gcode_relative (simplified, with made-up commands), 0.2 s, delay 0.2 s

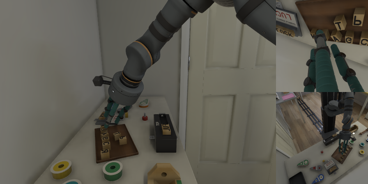R 703 -198 75, 51 -29 -81, -70 41 -59, 40. Base. Camera 459 311 320, 24 -94 -25, -97 -24 -4

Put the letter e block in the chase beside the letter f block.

G91 G1 X11.8 Y-0.9 Z-4.0 A-0.8 B-0.7 C-8.0 S40.3
